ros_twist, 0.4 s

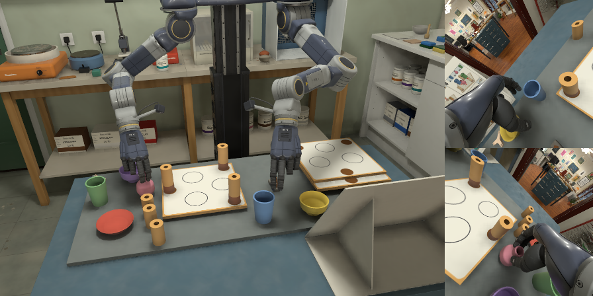R 464 -382 84, 0 0 -100, 99 17 0, 18, tips 15 30 125, 24 62 125, 6 64 126, -10 40 66, -21 39 60. L 624 -17 128, 0 0 -100, -94 35 0, 70, tips 15 -4 124, 24 -89 126, 6 -89 125, -10 -40 66, -21 -39 60. Base. Camera 1366 -284 649, -86 14 -48, 18 98 -3

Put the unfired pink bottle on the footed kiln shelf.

right_twist: {linear: {x: 0.001, y: 0.002, z: 0.043}, angular: {x: 0.00, y: 0.00, z: 0.00}}
right_gripper: {position: 0.002}
right_thumb: {thumb_x: 0.003, thumb_y: 0.023, thumb_z: -0.008}
right_index: {index_x: -0.002, index_y: -0.003, index_z: -0.003}
right_middle: {middle_x: 0.000, middle_y: -0.010, middle_z: -0.005}
right_ring: {ring_x: 0.001, ring_y: 0.000, ring_z: -0.004}
right_little: {little_x: -0.001, little_y: 0.000, little_z: -0.005}
left_twist: {linear: {x: 0.000, y: 0.000, z: 0.000}, angular: {x: 0.00, y: 0.00, z: 0.00}}
left_gripper: {position: 0.070}
left_thumb: {thumb_x: 0.000, thumb_y: 0.000, thumb_z: 0.000}
left_index: {index_x: 0.000, index_y: 0.000, index_z: 0.000}
left_middle: {middle_x: 0.000, middle_y: 0.000, middle_z: 0.000}
left_ring: {ring_x: 0.000, ring_y: 0.000, ring_z: 0.000}
left_little: {little_x: 0.000, little_y: 0.000, little_z: 0.000}
cmd_vel: {linear: {x: 0.000, y: 0.000}, angular: {z: 0.000}}
